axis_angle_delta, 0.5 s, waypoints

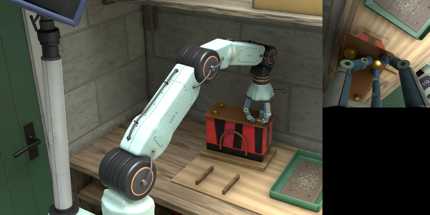R 623 -103 202, 0 1 -100, -100 0 0, 21, tips 0 -18 145, 16 8 146, -17 10 146. Base. Camera -788 -693 990, 73 53 -44, 57 -82 -5

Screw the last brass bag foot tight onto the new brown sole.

position: 0.0 0.0 0.5; rotation: 0.01 0.02 1.00 4.1; gripper: 0.7; thumb: 0.0 0.1 0.0; index: -0.1 -0.1 -0.1; middle: 0.1 -0.1 -0.1
base: 0.0 0.0 0.0
